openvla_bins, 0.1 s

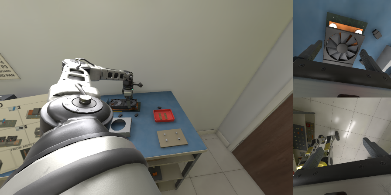R 394 326 -84, 0 81 58, 54 49 -68, 110. L -123 32 742, 0 81 58, 0 58 -81, 106. Base. Head 57 36. Camera 1359, 0 -81 -58

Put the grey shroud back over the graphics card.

128 128 128 128 128 128 255 126 127 122 128 117 120 245 128 128 128 128 128
